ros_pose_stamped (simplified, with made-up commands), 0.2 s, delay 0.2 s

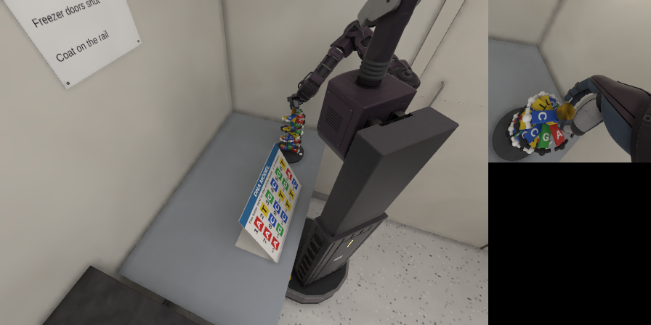R 424 -44 1064, 0 0 -100, 97 -24 0, 33, tips 9 16 104, 20 63 105, 5 61 104, -8 35 49, -18 34 44. Base. Camera -348 507 1752, 62 -22 -76, -38 -92 -5
pose: {position: {x: 0.4243, y: -0.0437, z: 1.0643}, orientation: {x: 0.787, y: 0.616, z: 0.000, w: 0.002}}
gripper: {position: 0.0327}
thumb: {thumb_x: 0.0094, thumb_y: 0.0164, thumb_z: 0.1039}
index: {index_x: 0.0196, index_y: 0.0629, index_z: 0.1055}
middle: {middle_x: 0.0046, middle_y: 0.0605, middle_z: 0.1043}
ring: {ring_x: -0.0081, ring_y: 0.0351, ring_z: 0.0491}
little: {little_x: -0.0181, little_y: 0.0339, little_z: 0.0442}
base: {forward: 0.0000, left: 0.0000, turn_left: 0.000}

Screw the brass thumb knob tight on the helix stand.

pose: {position: {x: 0.4245, y: -0.0447, z: 1.0641}, orientation: {x: 0.784, y: 0.620, z: 0.000, w: 0.001}}
gripper: {position: 0.0375}
thumb: {thumb_x: 0.0126, thumb_y: 0.0141, thumb_z: 0.1047}
index: {index_x: 0.0195, index_y: 0.0636, index_z: 0.1055}
middle: {middle_x: 0.0056, middle_y: 0.0645, middle_z: 0.1053}
ring: {ring_x: -0.0082, ring_y: 0.0337, ring_z: 0.0533}
little: {little_x: -0.0179, little_y: 0.0324, little_z: 0.0487}
base: {forward: 0.0000, left: -0.0001, turn_left: 0.000}
